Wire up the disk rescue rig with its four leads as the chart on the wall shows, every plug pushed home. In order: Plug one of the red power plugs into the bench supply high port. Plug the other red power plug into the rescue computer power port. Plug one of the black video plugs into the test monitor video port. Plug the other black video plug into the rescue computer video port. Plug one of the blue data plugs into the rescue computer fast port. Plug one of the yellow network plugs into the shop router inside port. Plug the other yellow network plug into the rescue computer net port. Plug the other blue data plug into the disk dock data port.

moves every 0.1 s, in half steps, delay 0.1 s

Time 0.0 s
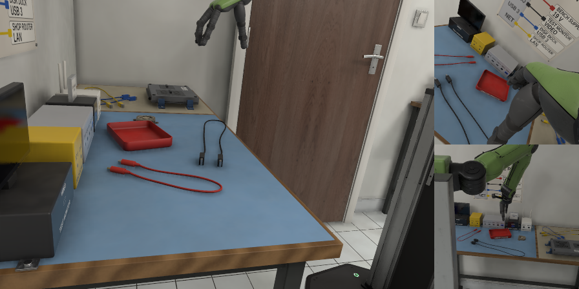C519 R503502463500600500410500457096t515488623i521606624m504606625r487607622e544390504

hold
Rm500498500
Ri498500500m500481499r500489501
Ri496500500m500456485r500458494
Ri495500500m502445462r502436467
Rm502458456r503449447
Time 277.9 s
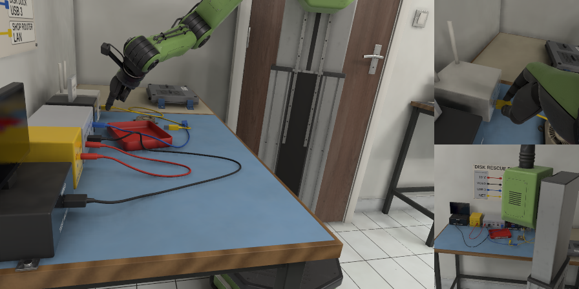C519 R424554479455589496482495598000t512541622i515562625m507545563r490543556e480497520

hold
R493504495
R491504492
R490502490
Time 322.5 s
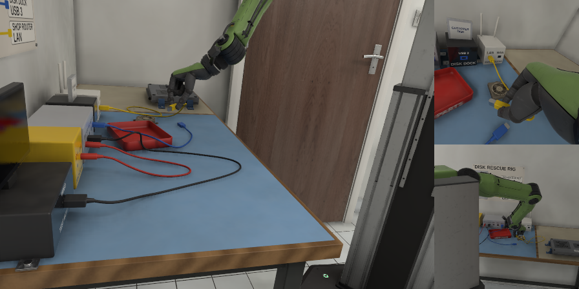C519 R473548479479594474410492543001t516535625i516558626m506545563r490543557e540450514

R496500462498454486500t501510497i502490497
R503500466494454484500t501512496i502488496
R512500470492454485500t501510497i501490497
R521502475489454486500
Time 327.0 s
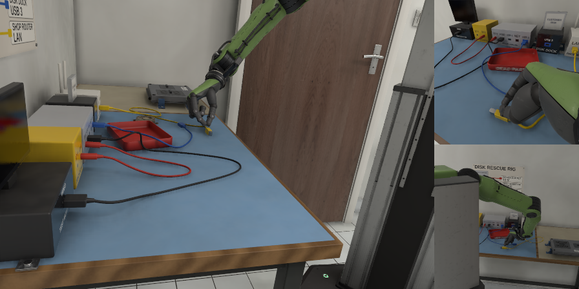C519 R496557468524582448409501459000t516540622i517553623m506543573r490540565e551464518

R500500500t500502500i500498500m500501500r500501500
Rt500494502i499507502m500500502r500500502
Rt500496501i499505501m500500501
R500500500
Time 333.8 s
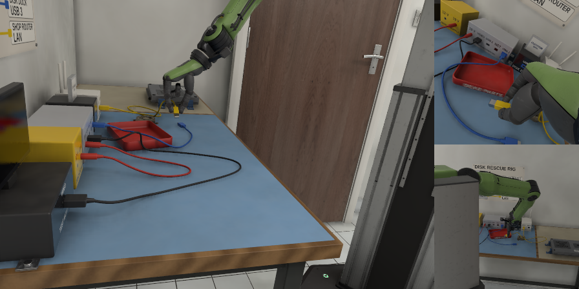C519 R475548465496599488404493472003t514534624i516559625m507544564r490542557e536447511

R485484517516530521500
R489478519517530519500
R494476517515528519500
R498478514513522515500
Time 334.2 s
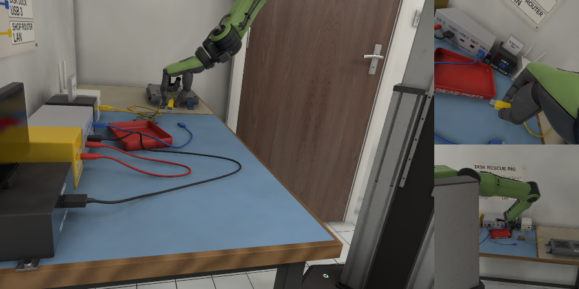C519 R471544470480598503402481492003t514534624i516559625m507544565r490543558e537449512

R500486509509514509500
R500492504505506504500
hold
hold
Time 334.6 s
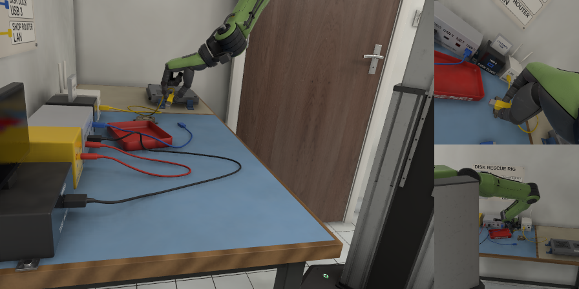C519 R471541472475596510403475499003t514534624i516559625m507544565r490543558e538450512

hold
R501500498 B503500500
B514500504
B529500510
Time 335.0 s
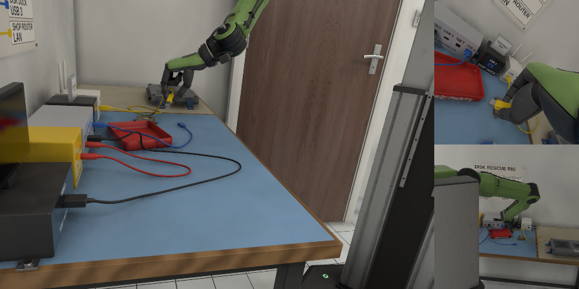C519 R470541471475596510403475499003t514534624i516559625m507544565r490543558e537450512

B543501516
B552501520
B556501521
B555501519
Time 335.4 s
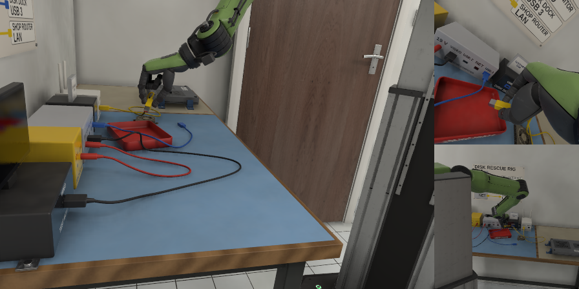C519 R458541447475596509403475494003t514534624i516559625m507544565r490543558e526450494

B547501517
B534500512
B518500506
hold
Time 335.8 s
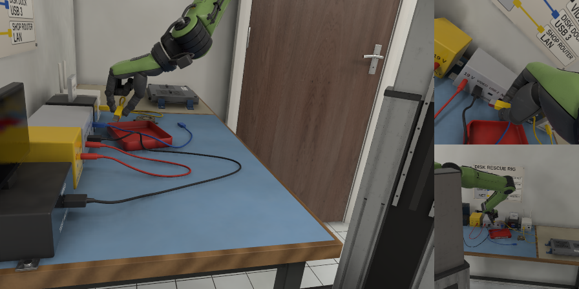C519 R448542423475596508404475490003t514534624i516559625m507544565r490543558e512450471

hold
hold
hold
R498500496500500500500
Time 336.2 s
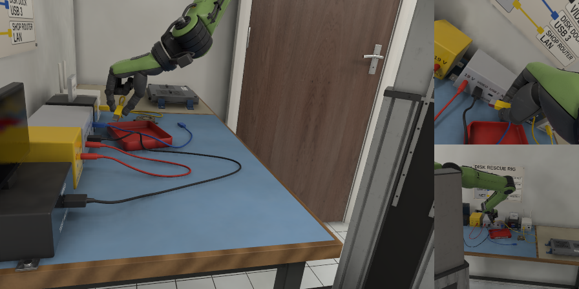C519 R449541424474596508404475490003t514534624i516559625m507544565r490543558e511450470

R498500499
hold
hold
hold
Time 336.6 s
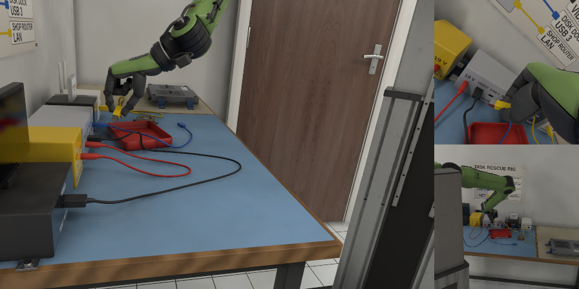C519 R448541424474596508404475490003t514534624i516559625m507544565r490543558e511450470

hold
R500502500
R502510501e500512500
R502524501e498524499
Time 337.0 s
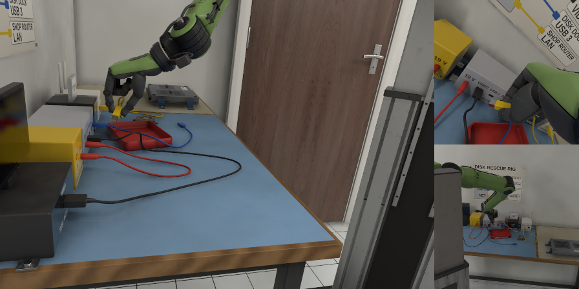C519 R448542424475596508404475490003t514534624i516559625m507544565r490543558e512451470

R501534498e497532498
R498532499e498528499
R500516500e498514499
hold
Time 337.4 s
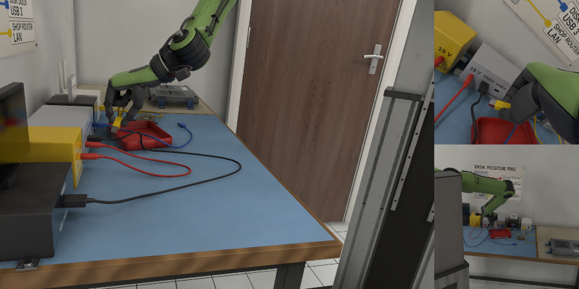C519 R448548424474596508404475490003t514534624i516559625m507544565r490543558e511457470

hold
hold
hold
R500486496500508504500
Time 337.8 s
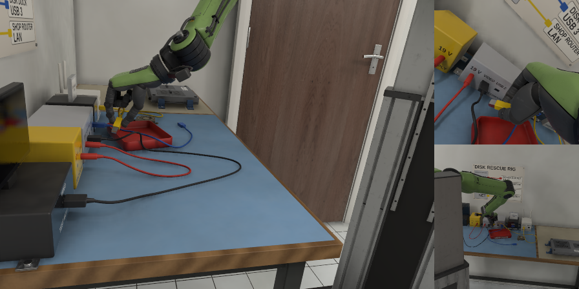C519 R448548424474596508404475490003t514534624i516559625m507544565r490543558e511457470

R503472495500518512500
R507462497497528517500
R509464501490538517500t501508497
R508474502483540516500
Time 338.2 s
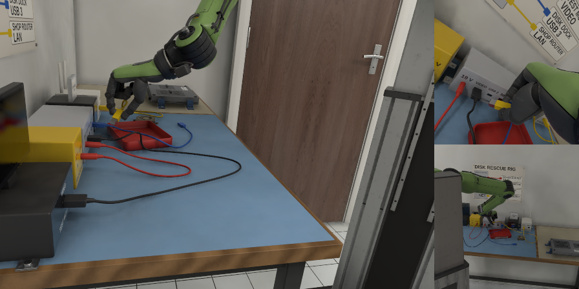C519 R449542423468594510406467505002t514534624i516559625m507544565r490543558e511457470

R506486506478540513500t501509497i501492498m500501500r500500499
R503494507475540511500t501507498i501493498m500501499
R502500504473540510500i500494498
R502504501474540508500m500500501
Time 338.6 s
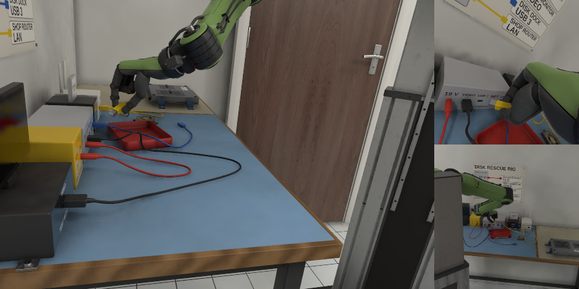C519 R450540424461592504417463542003t514534624i516559625m507545564r490543557e516468470

R498508499473540507500r500500501
R495512501473540507500
R490514505474540508500
R480522514476540509500
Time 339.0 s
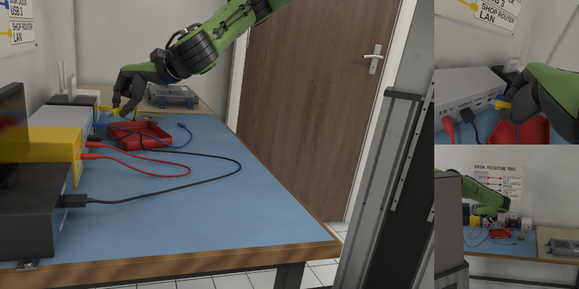C519 R449542424457590499436470571003t514534624i516560625m507545565r490543558e520480467

R471530520477542507500
R471540525477542507500
R477546523478540505500i501493498
R486542520482534506500t502509498i502492498m500500499r500500499
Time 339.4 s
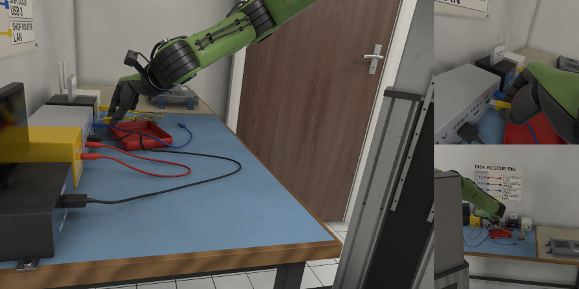C519 R443551429452588497462482591003t514534624i516560625m507545565r490543558e522490459

R496530511488524504500t502510497i502490497
R501516505495512501500t502509498i501492498m500500498
Rt501506498i500494498m500500499
Rm500500501
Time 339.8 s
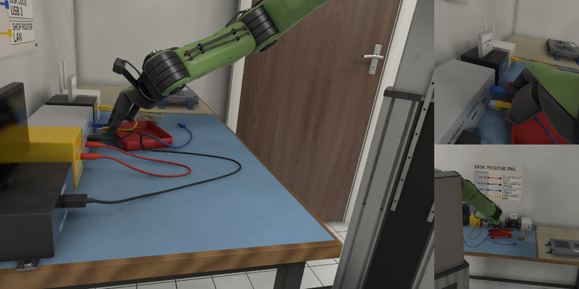C519 R442555430451587498473487595002t514535624i516560626m507545563r490543557e523493455

Rr500500501
Rt502507498
hold
R496498500499504502500
R488496497496510502500
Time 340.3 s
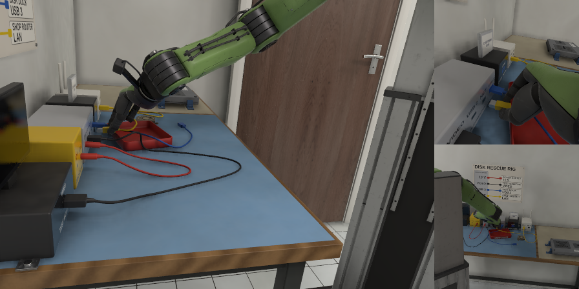C519 R442555430451587498473487595003t514534624i516559625m507545565r490543558e523493455

R487498494496510502500
R493498496497506501500
hold
hold
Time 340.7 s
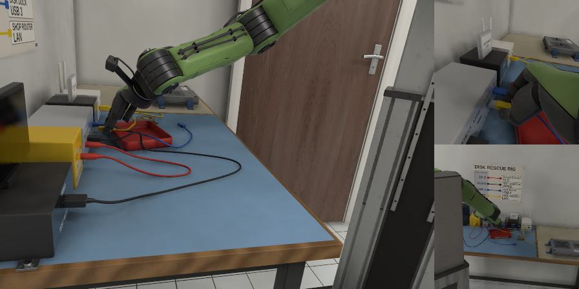C519 R440554430450586499479489597003t514534624i516559625m507545565r490543558e522494452

hold
R497500498
R492500498
R492500498
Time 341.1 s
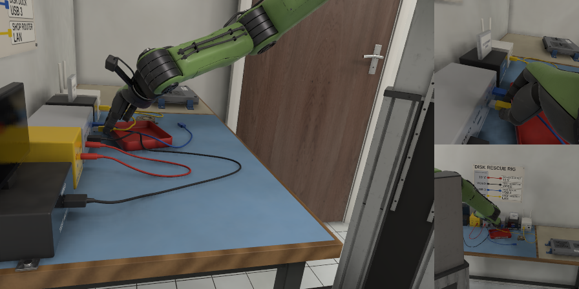C519 R440554430450586499479489597003t514534624i516559625m507545565r490543558e522494452

R494500499
R495500497500500500500
R495500497
hold
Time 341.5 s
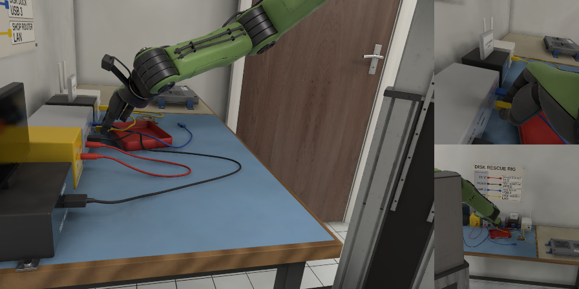C519 R438554429450587498479490597003t513534624i516559625m507545565r490543558e522494451

Rt503509498i501492498r500500499
R498500499499500502500t503510497i501491497m500500499
Rt503511497i502489497
Rt503512496i502487496m500500498r500500499
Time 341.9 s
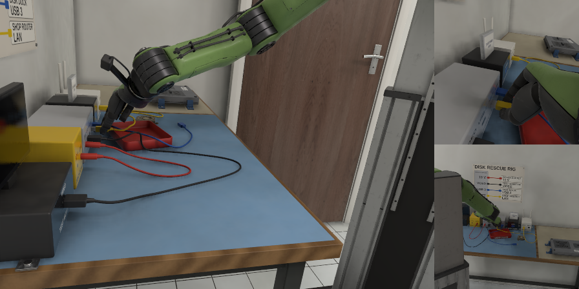C519 R438554429450586498479490597002t513535624i516559625m507545564r490543557e522494451

R497500498t504518493i503482493m500500499
R495500497t506532485i506469484m500500501r500500501
R493502496498500499500t509543474i510458472r500500501
R494500494t509543473i510457471m499500500r499500500
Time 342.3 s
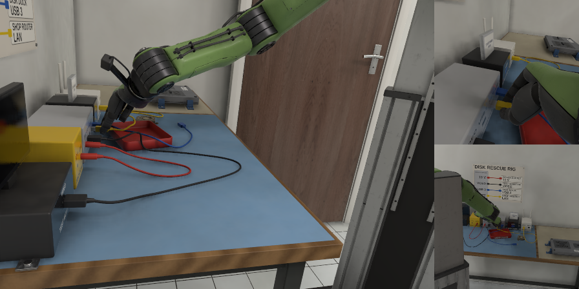C519 R438554429450587498479490597000t512536623i516559625m507545564r490543557e521494450

R492498493
R491498495t510541474i510456470
R491498495t511539476i511454469r500501499
R493500496t512537477
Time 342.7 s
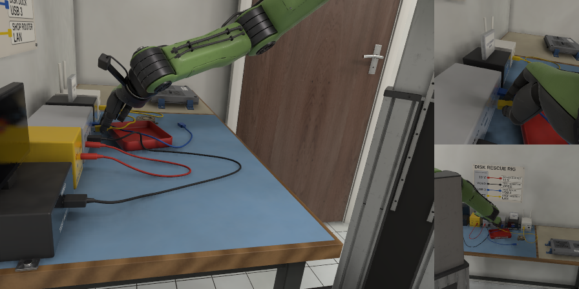C519 R437554429450587498479491597000t510541621i516562626m506545564r489543557e521494449

R490502497
R491502495
R492500493
hold
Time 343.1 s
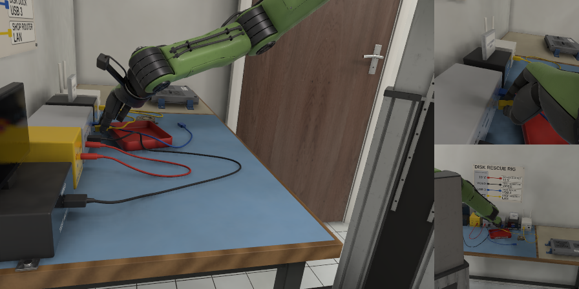C519 R437554429450587498479491597000t509542621i515562625m506545563r489544556e521494449

Rt514536478i511452469m500501499
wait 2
R495500490497504501500
R496500488496512500500
R493502489495516497500t515535478
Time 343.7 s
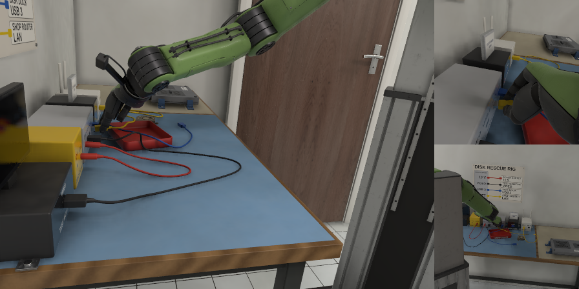C519 R437554429450587499482491598000t509542621i515563625m506546562r489544556e521494448

R493502489495518497500
R490500489496514500500
R489498491496510500500
R486500492496508500500
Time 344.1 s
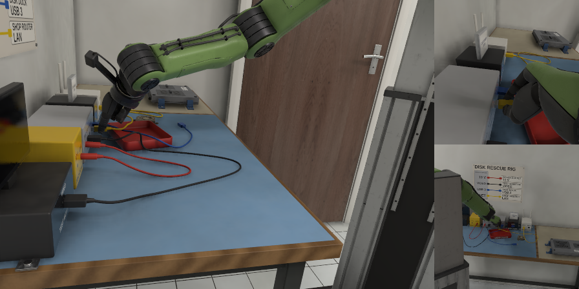C519 R437554428452588502494494600000t510542621i516563625m506546562r489544556e519495442

R485502491496506500500
R484502492496504500500
Rt516535479i512451468
R485500493
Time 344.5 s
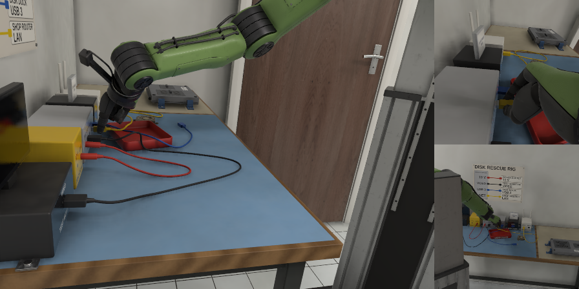C519 R436555427453588504499495600000t509542621i515563625m506546562r489544556e518495439

hold
hold
R484500492
R482498491497500501500t518534479
R481500489t512536477i511452470
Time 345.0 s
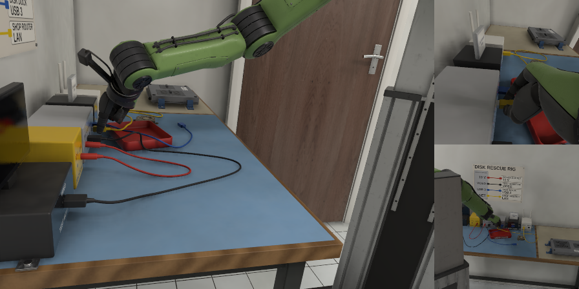C519 R436554427453588504500496600000t509543621i515563626m506546562r489544556e518495438

R481502489495500501500
R480500490496498502500
R483498494t514533479i511450469
R483500494
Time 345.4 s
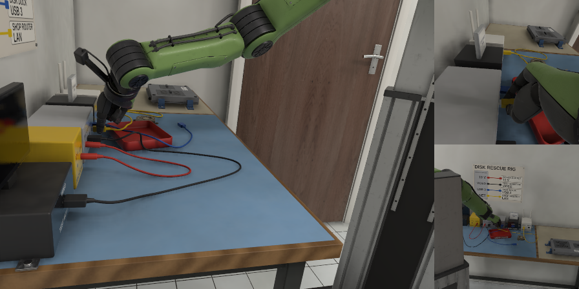C519 R435555427453588503501497600000t505546619i515565626m506546562r489544556e517495437

R484500492497494501500
R484500492499490502500t517531480
R484500492499488502500
R485500493499490502500t516531480
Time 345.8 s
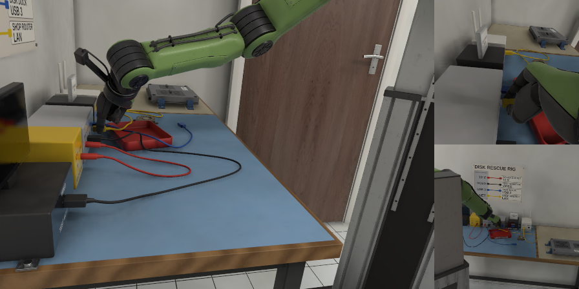C519 R435555427453588502498497600000t504546619i515565626m506546562r489544556e517495437

hold
hold
R493498500501496503500t512524487i508459480
R500498504502498504500t504509497i502485496
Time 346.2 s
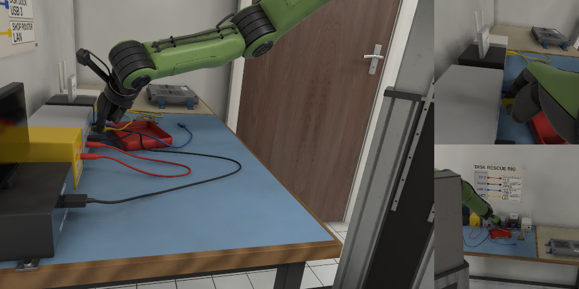C519 R435555427453588502496496600000t504546619i515565626m506546562r489544556e518495438

R503500507t500499500i500501500
R506500506502502501500t500500499i500504500
R506498506t500499499i500504500
R506500506503504499500t500499499i500504500
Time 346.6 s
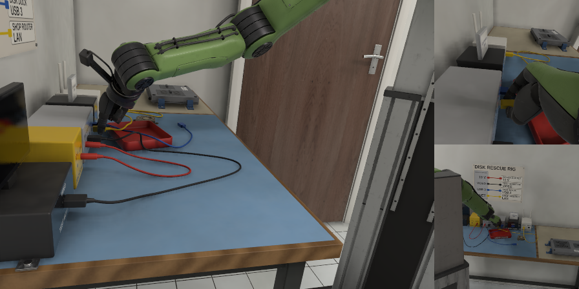C519 R435554427452587503497495600000t504542620i515567626m506545562r489544556e518495440

R503500507500506500500t500499499i500502500
R504500505500506500500i500499500
R509500505502506501500
R513500506t500503499
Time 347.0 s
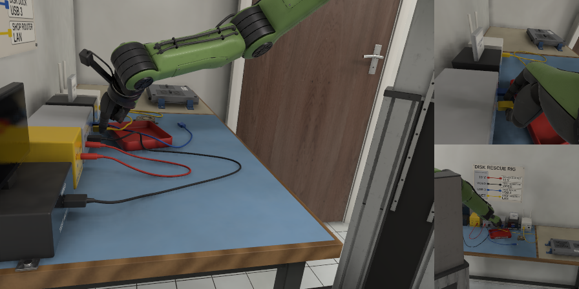C519 R436554428452587505500494600002t504539620i515567626m506545562r489544556e518495440

R511500502i499501500
Ri499502500
Rt500504499
Rt501504499
Rt504495501i500505500m500500502r500499502
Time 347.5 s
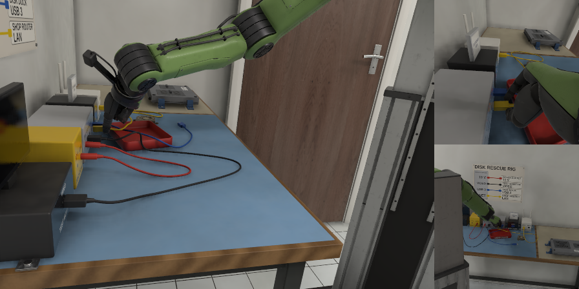C519 R438554429452587506502494600001t504540619i515567626m506546562r489544556e519495441

R502498497t508489503i500504500m500497504r500499505
R502498492498500499500t512486504m500498508
R501500494t508490504m500499504r500499505
Rt503495502i500499500m500500503r500499505
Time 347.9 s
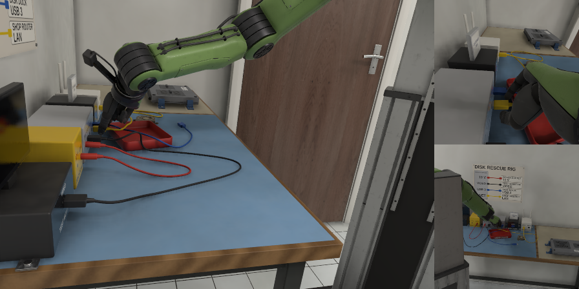C519 R438554428452587506502494600013t513529623i515571625m506543568r489542560e519496441

Ri500497500m500500502r500499504
Rr501499503
Rt500504500i500495500m500501505
R497500501i500494500
